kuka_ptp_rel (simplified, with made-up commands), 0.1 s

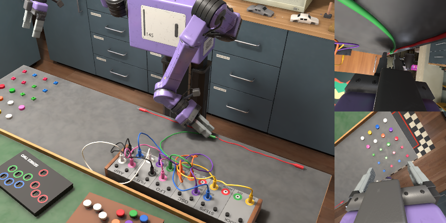R joints 67 117 134 130 65 100 -167, 354 -473 243, 39 -19 -90, -43 -90 0, 94. L joints 129 5 19 120 -49 -90 18, 366 319 29, -5 82 -57, -100 -6 0, 20. Torso joints 731. Base. Camera 1394 691 972, -70 -37 -62, -46 89 0

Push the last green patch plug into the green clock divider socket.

R: PTP_REL {A1 0.02, A2 0.02, A3 0.07, A4 0.09, A5 0.00, A6 0.07, A7 0.04}
L: PTP_REL {A1 0.03, A2 0.04, A3 -0.05, A4 0.07, A5 -0.10, A6 0.08, A7 0.01}
